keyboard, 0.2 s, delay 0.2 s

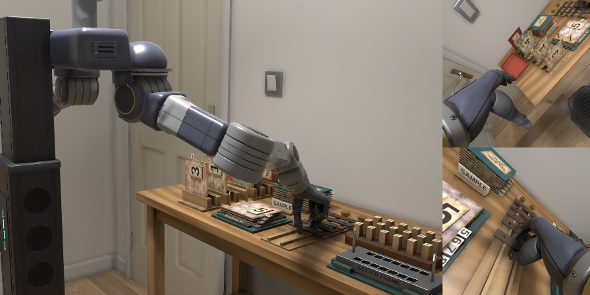R 233 429 1224, 2 100 1, 77 -3 64, 29, tips 15 25 124, 24 69 126, 6 69 125, -10 40 66, -22 39 60. L -266 184 1585, -10 99 -7, -92 -12 -37, 96, tips 15 12 123, 21 -106 124, 4 -106 125, -13 -107 122, -28 -104 102. Base. Camera 443, 0 18 98, 100 -2 0

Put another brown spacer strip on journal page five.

R> x13 thumb 0 1 0 index 0 -3 0 middle 0 -3 0
